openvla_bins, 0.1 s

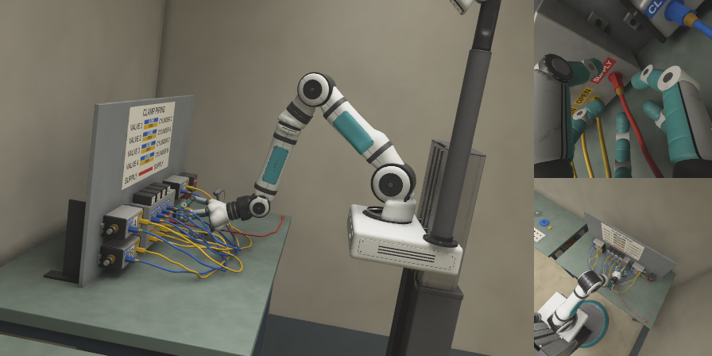R -268 144 1793, -97 23 8, 22 97 -13, 58, tips 0 -48 148, 28 -10 146, 19 27 147, -18 24 147, -30 -9 147. Base. Camera 565, 15 -97 -19

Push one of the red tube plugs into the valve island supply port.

136 119 128 128 128 128 83 128 130 128 128 128 128 128 128 128 128 128 128 128 128 128 128 128 128
